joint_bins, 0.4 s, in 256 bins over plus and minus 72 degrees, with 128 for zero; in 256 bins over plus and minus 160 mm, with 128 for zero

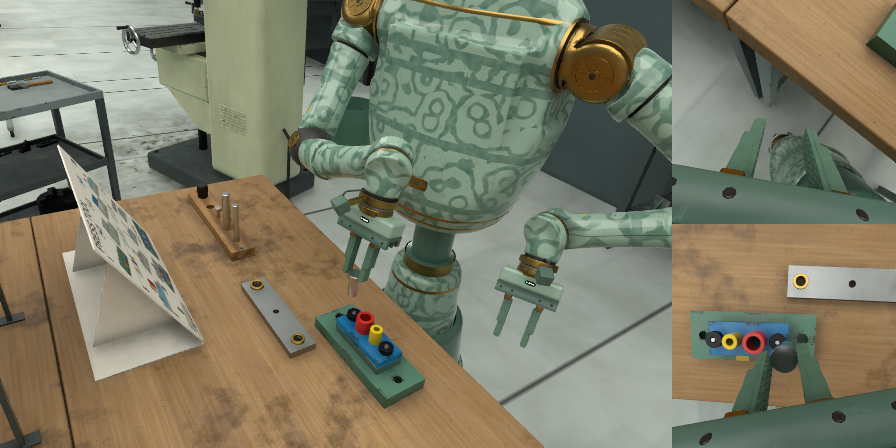R joints 33 4 -66 105 70 -139 -57, 340 23 161, 25 -2 -97, -1 -100 2, 27. L joints -12 64 -65 132 4 -82 -61, 171 280 65, 46 9 -88, 17 -99 -1, 39. Torso joints 512. Base. Camera 935 440 699, -67 -53 -52, -66 75 8

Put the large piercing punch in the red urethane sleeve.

134 116 125 109 122 139 120 42 128 128 128 128 128 128 128 90 127 128 128 128
